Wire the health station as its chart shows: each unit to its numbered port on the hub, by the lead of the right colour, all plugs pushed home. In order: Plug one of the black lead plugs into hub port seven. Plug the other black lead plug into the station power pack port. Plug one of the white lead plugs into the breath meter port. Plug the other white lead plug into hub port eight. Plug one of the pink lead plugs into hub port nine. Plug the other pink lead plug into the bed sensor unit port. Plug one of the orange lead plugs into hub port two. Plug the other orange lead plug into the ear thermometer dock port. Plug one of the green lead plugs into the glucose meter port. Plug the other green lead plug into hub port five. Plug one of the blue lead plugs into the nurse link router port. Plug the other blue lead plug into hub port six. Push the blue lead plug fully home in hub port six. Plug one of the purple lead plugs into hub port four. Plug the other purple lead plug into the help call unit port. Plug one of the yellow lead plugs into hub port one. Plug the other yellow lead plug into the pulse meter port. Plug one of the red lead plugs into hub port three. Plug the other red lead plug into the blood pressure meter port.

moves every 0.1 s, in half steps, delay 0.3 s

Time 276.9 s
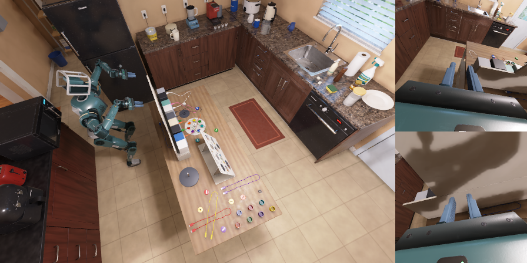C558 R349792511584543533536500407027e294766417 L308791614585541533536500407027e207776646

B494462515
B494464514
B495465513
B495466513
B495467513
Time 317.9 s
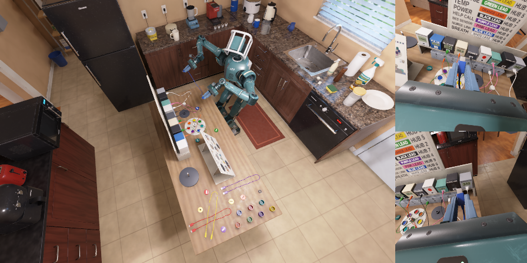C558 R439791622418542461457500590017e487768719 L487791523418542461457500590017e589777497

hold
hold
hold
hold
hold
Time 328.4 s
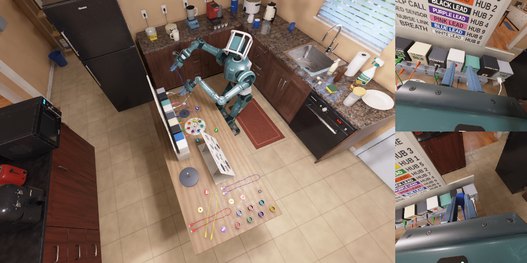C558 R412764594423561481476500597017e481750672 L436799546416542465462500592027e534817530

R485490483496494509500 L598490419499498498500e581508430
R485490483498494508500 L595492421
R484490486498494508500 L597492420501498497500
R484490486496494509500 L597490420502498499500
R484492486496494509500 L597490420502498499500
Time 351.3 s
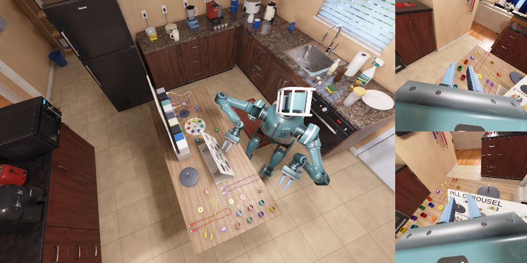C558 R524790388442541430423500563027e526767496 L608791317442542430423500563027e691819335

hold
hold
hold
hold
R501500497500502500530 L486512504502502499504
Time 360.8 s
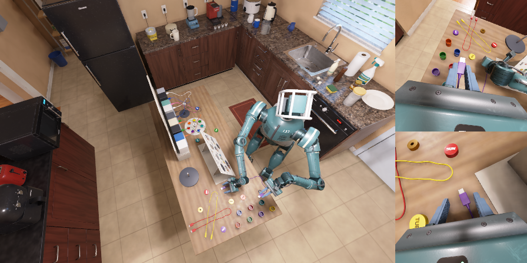C558 R526876338434574490485500599057e560806413 L586821313434567466453499588017e686823333

hold
R500500500500500500460
R500500500500500500460
R500500500500500500460
R498500501500500500460
R498500501500500500465
R500500500
hold
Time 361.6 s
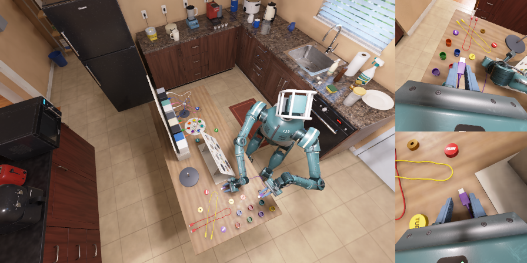C558 R526876338434574490485500599030e559806413 L586821313434567466453499588017e686823333

hold
hold
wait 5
R503468501 L500498500
R509434504 L503490501498498501500
R538418517502500499500 L510460501496494505500
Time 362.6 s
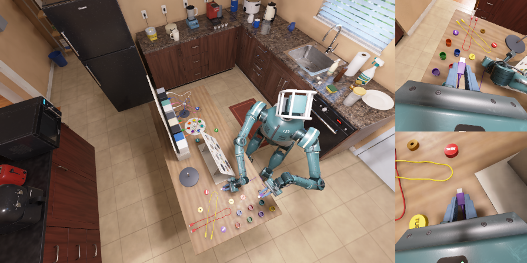C558 R526876338434574490485500599017e559806413 L586821313434567466453499588017e686823333

R571422529e474432511 L520430502495490508500
R590426537e485434509 L524414502495486508500e498484492
R594430539e494444506 L524410502494486509500e490464487
R591430538500500500500e499450505 L523412503494486509500
R583430541501498502500e501450506 L524416502494486509500
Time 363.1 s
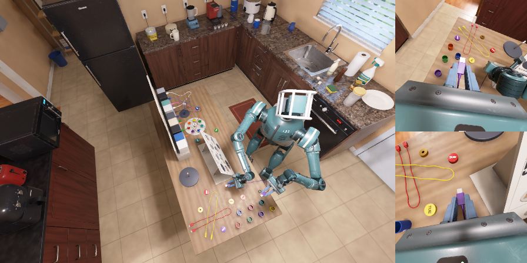C558 R540856344434574490485500599017e552790416 L589807314434563459447500585017e685819331

R564428543500494504500 L523426503494488509500
R539428544499490505500 L520442502494488509500
R512430547500486507500 L517460501495488508500
R488426549500480512500 L517474501494490506500
R461424552497474514500e453440573 L517492501494492506500
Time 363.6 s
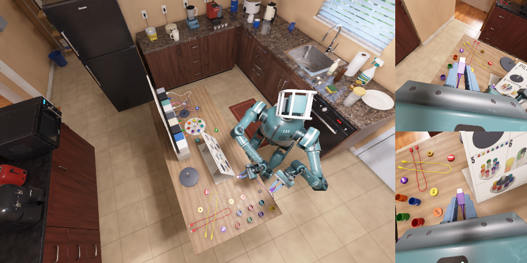C558 R559836355432572485479501598017e550776420 L596786314435554447437500577017e682810328

R439426553495470515500e444442597 L514504501496492505500
R425424555493468516500e441452618 L513512502497492502500
R421424555492468517500e442466636 L511518503497492502500
R419424556490466518500e449482650 L513518502495492503500
R421424555489466516500e458500661 L514518501496494505500
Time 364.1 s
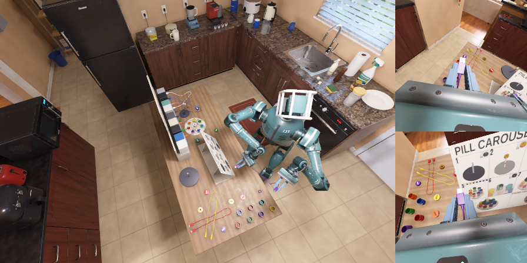C558 R547815370430562464455500589017e536761443 L600784315437548439430500572017e685810328

R426426552489468513500e470518663 L513518502496494505500
R430432550489470513500e486534654 L512516500497494502500
R447448537490476511500 L509512499497494502500
R467466522492486507500 L505508501
R485484509498494504500
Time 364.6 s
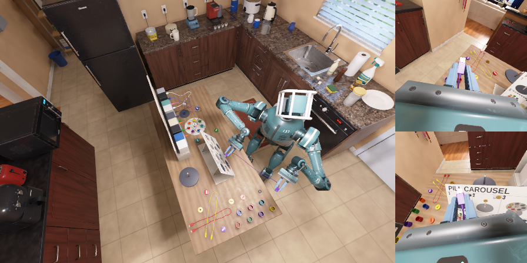C558 R526795384438547437429500570017e526763486 L604789315440543433426500567017e689814329

L501502497
hold
L500500500
hold
hold
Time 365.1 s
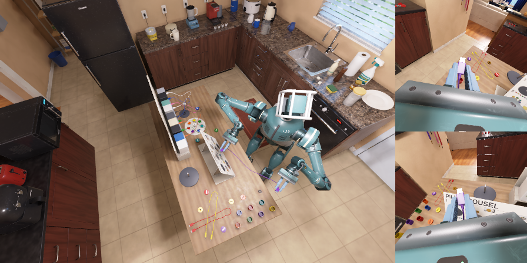C558 R522790387441543432424499565017e526767495 L604790315440542432425500566017e690815330

hold
R499500498
hold
hold
hold
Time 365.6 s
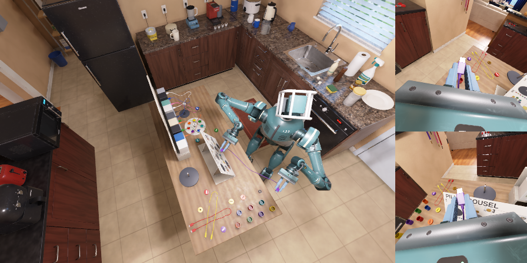C558 R522790387441543432424499566017e526767495 L604790315440542432425500566017e690815330

hold
hold
hold
hold
hold
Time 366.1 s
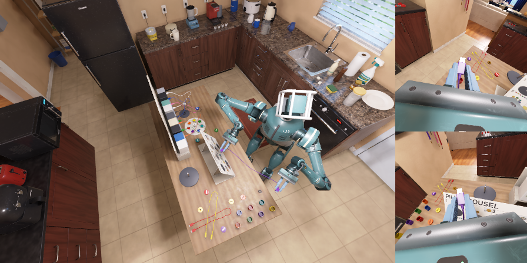C558 R521790387441543432424499566017e526767495 L604790315440542432425500566017e690815330

hold
hold
hold
B498499499
B493496498
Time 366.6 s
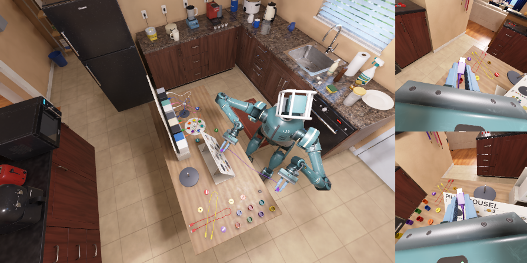C558 R521790387441543432424499566017e526767495 L604790315440542432425500566017e690815330

B485491495
R500500504 B477486492
B469481489
B462476487
B456473485
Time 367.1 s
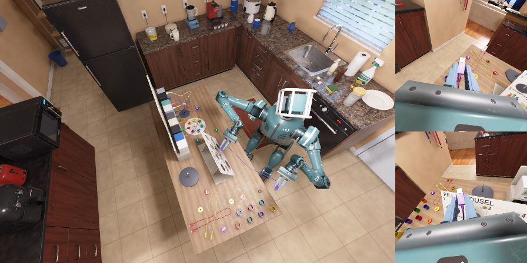C558 R522790396440543433425499567017e528767503 L604790322439543433426500567017e690815336

B452471484
B447468482
B445467481
B443466480
B443466481
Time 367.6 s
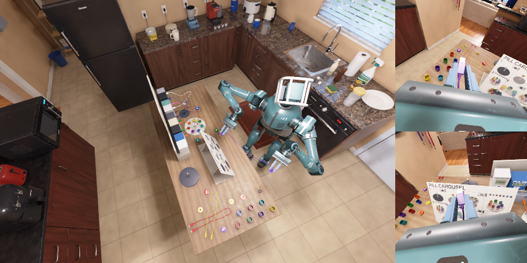C558 R524790432436543436429499571017e537767539 L602790354436542436430500571017e688815362

B444466481
B446468482
B449469482
B454472484
B458475486
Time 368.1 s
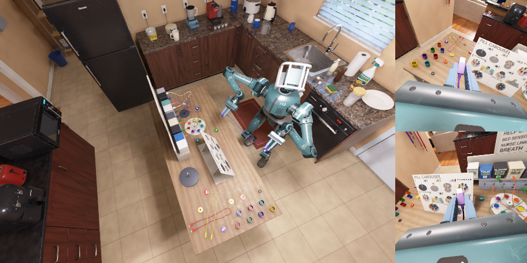C558 R530790478431543441435499576017e551767584 L602790394431542441435500576017e689815396

B465479488
B472483490
B480488493
B488492496
B497496498
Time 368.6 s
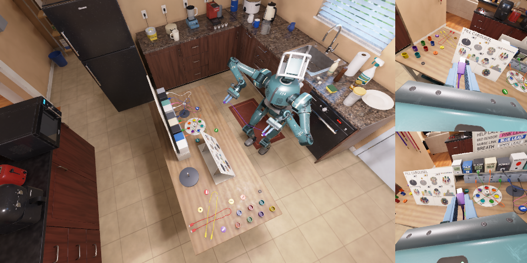C558 R537790509428542445439500579017e563767613 L604790422428542445439500580017e690815419

B506496492
B516491481
B525483468
B534477456
B541471446
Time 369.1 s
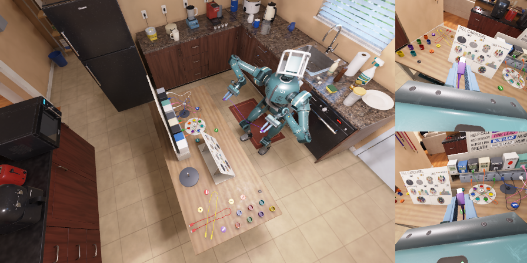C558 R534790517426543448442499581017e563767620 L598790427426542448442500582017e684815421

B547467439
B550465435
B552463432
B551464433
B549466436
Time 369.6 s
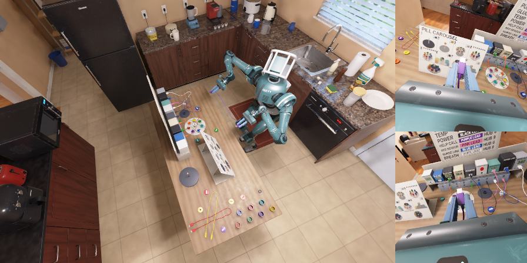C558 R501790548417543464460499592017e552767643 L545790447417542464461500592017e629815423

B545468441
B538473450
B531478459
B522485471
B513492483
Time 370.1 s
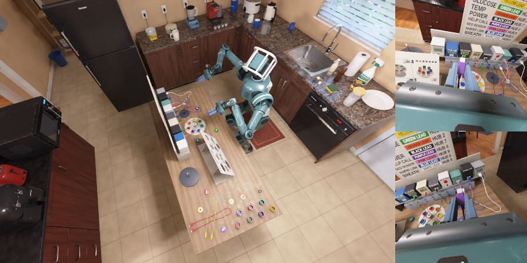C558 R474791590411543484483500598017e546767670 L492790482411543485483500599017e568815438

hold
hold
B500500500
hold
hold
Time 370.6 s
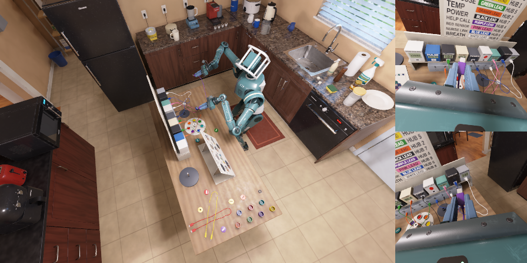C558 R469790601410543490489499599017e545767677 L482790492410542490489500599017e555815444

hold
hold
R499494494500498500500 L485508509501496502500
R495486484 L468518520499490503500
R491474470499494498500 L441530534499484505500
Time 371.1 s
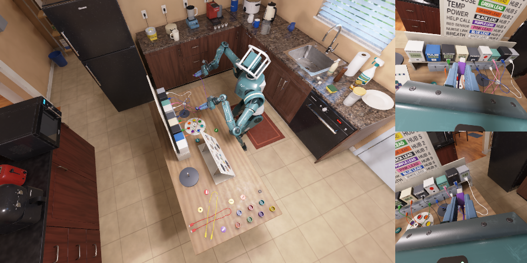C558 R469790601410543490489499599017e545767677 L481790492410542490489500599017e554815444

R491464459499492498500 L419542544498480508500
R489460455500492500500 L411554549500478507500
R490460457500492500500 L414562547499478503500
R492466463500492500500 L423574539500482496500e463516567
R495474473 L431588528504486488500e475514555
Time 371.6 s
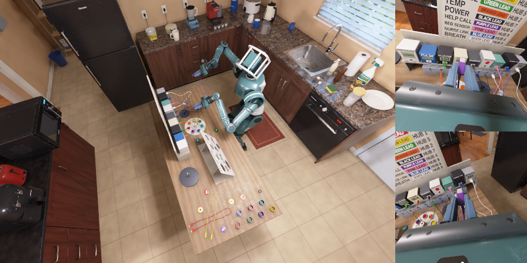C558 R467783593411543485484500599017e541762672 L464800501411538476474500596017e542819459

R497484483500498500500 L443604514509492480500e488520542
R498490489500498500500 L452618506513496471500e495522534
R497496495 L457626498514498466500e495520531
R498498497 L462626495514500466500e495516531
L467622492514502468500
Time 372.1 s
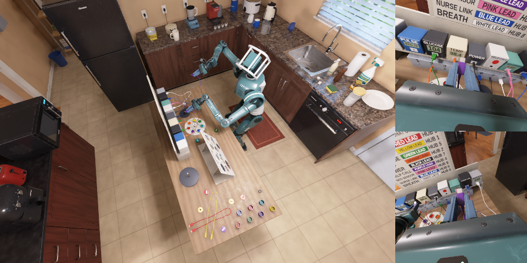C558 R466777586412544482479500598017e539758667 L446825508421552468462500593017e536824473

L472610489512502474500
R500500500 L478596483507500484500
L484576482
L487554482502500499500
L487532487
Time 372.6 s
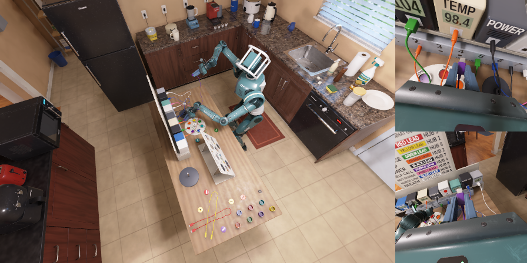C558 R465776585412544481479500598017e539758667 L437856505437573474462500593017e535828481

L493514492
L499504498
hold
hold
hold
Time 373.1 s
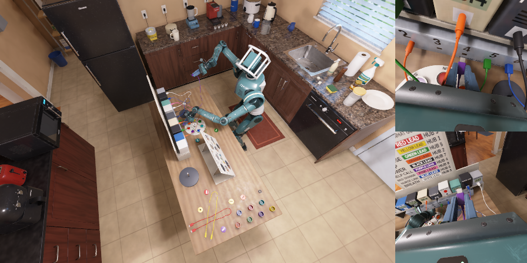C558 R465776585412544481479500598017e539757667 L434864503438574475462500593017e535830483

L496508500
L491518501
L488520500
L487518498
L485510498
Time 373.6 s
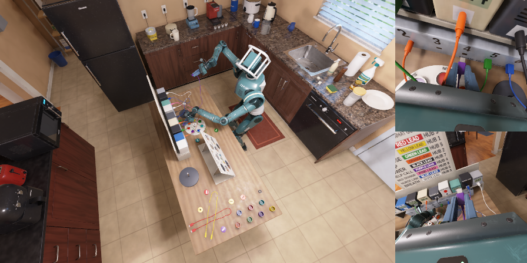C558 R465776585412544481479500598017e539757667 L433866503438574475462500593017e535830484

L482502494
L484500493
L485500495
L487500494
L486500492
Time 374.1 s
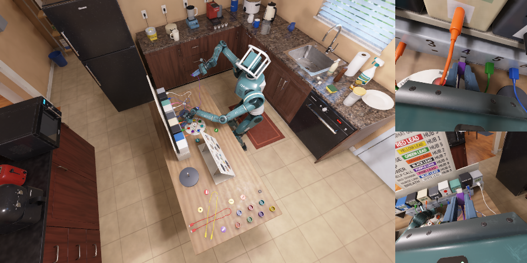C558 R465776585412544481479500598017e539757667 L429869502438574475463500593017e533828487

L483500492
L482500490
L480500491
L479500489
hold
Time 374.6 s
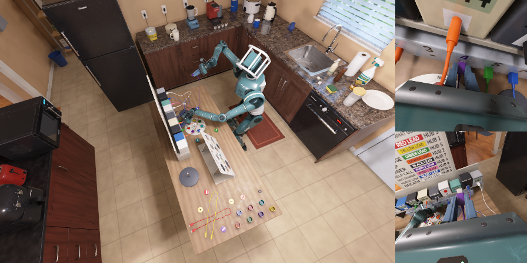C558 R466776585412543481479500598017e539757667 L427869501439575475462500593017e531825490

hold
L482502490
hold
hold
L490500495
L497500499499500505514
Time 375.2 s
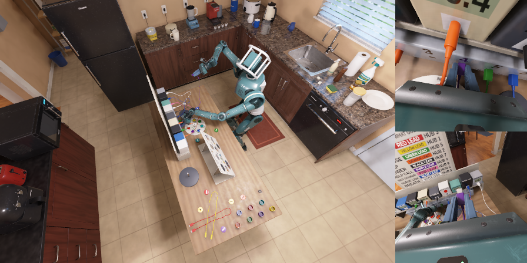C558 R466776586412543481479500598017e539758667 L426869501439576475462500593017e530824492

L498500501500500504510
L497500499499500503500
L500500500
L503498501
L505492501
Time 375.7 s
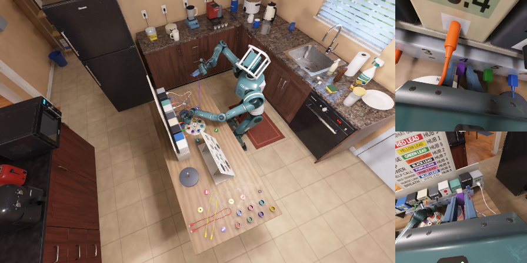C558 R465776585412544481479500598017e538758666 L426869501438574475462500593027e531825491

L512482504501500502500
R497498499 L527468507499500505500e516512460
R492498498 L542456507496500509500
R479494496 L558448502492500521500
R469492495e493494488 L572444499486502532500
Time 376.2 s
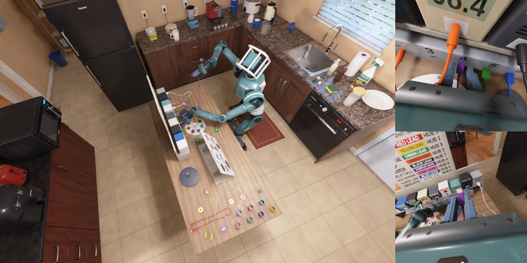C558 R465776585412544481479500598017e538757666 L429864502436573474462500593027e533827486

R466490495e492494486 L575434489488504531500
R467490496e492494486 L570420481493506523500
R470492497 L564412475495508515500
R472492496 L560408471496510509500
R472492496 L557404467497512507500e529466436
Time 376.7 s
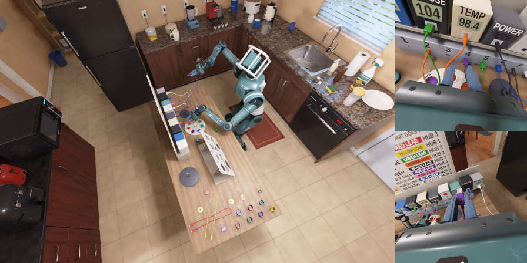C558 R457774584412544481479500598017e536756663 L448847500420553471465499594027e546834466

R472492496 L556404466497512507500
R472492496 L555404467499512505500
R472492496 L557402467499512505500
R473492498 L557404467499512505500
R473492498 L557404467499512505500e535450450
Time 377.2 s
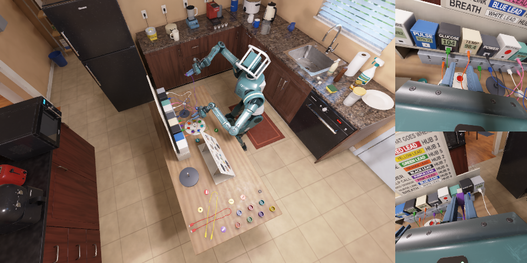C558 R449772583412544481479500598017e533756659 L464821492414546479476499597027e555826450

R475492497 L554408470499510505500
R475492497 L551412472499510505500
R480494498 L540434478500508504500
R487498498 L524458485499506503500
L510478494
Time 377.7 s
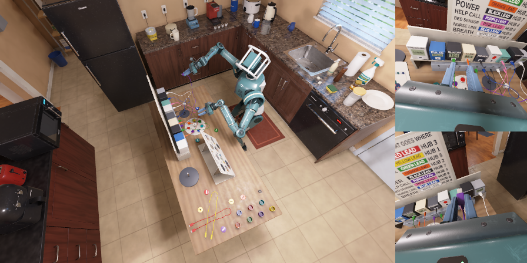C558 R442770582412544481479500598017e530756655 L480796483410541488487500599027e564814437

hold
hold
hold
R500498500 B500497506
B500492520
B500485536
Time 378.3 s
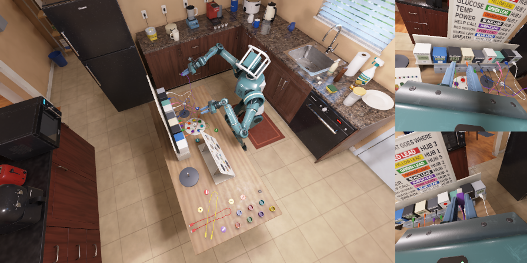C558 R440769582412544481479500598017e530756654 L483790481409540490489500599027e567811435

B500480550
B500476560
B500473566
B500472568
B500473565
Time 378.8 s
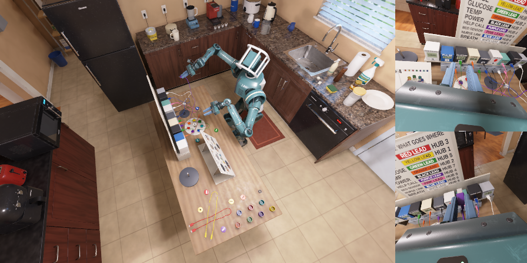C558 R438769568415544471467500595017e515756650 L493790474411540479477500597027e585811439

B500477557
B500481547
B500487532
B499494517
hold
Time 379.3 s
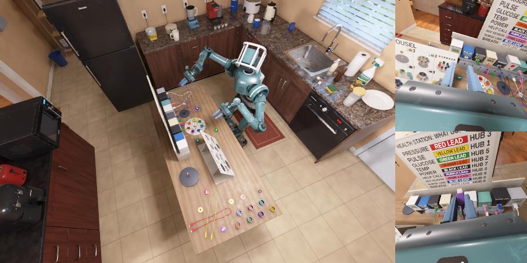C558 R439769542425544451446500584017e495756640 L515790463418540458454500589027e611811451

R502500499
hold
hold
hold
hold
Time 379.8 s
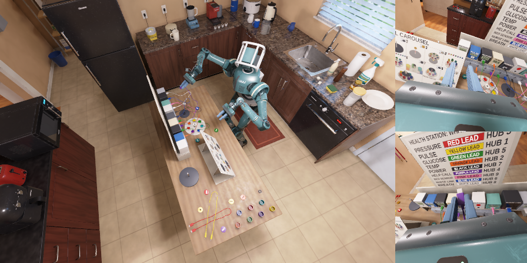C558 R440769537427544448442500581017e493756639 L519790462421540455450500587027e614811453

hold
R495504515502504499500
R489510535502512496500
R478518565505520492500
R472528585505526490500
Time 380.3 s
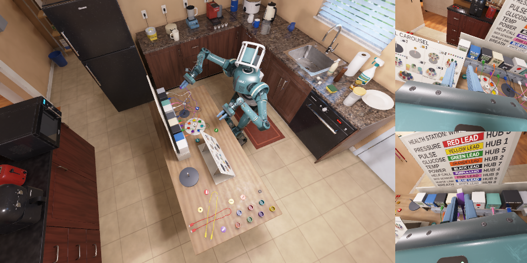C558 R440769537427544448442500582017e493756639 L519790462421540455450500587027e614811453

R469548573506524487500e502510527
R469570545506520487500e495512508
R471590510506512487500e486522488
R474606483506504487500e480530470
R473610472506500487500e478534460
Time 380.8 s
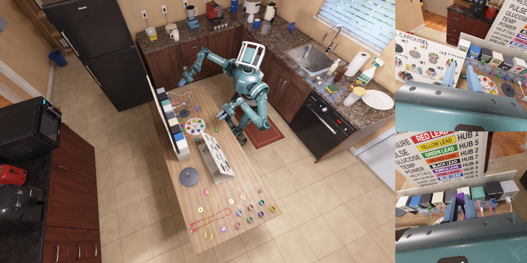C558 R433778554423553465459500591017e493759646 L519790462420540455450500587027e614811453

R474610469504500488500e479538457
R474610469504500488500e479540454
R474612469504500488500e482542450
R476610468504500488500e485546448
R476610468504500488500e487552444
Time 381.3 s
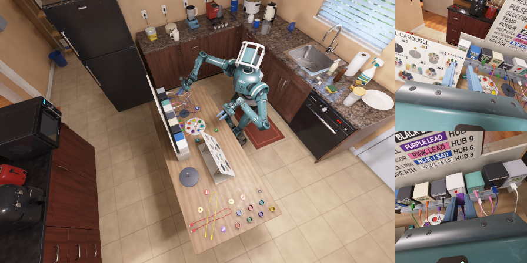C558 R425808549429564471462500593017e487769635 L519790462421540455450500587027e614811453

R475606471505498490500e492550444
R477592474504498491500
R482564483501500495500
R485534490
R491512496
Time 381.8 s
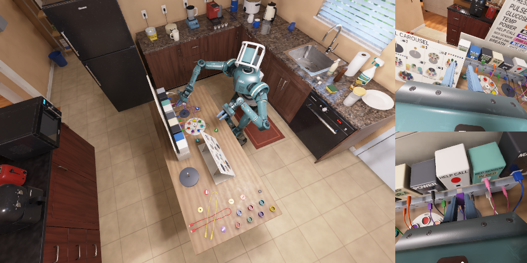C558 R418838540436573474462500593017e484783619 L519790462421540455450500587027e614811453

hold
hold
hold
hold
hold
R495502499
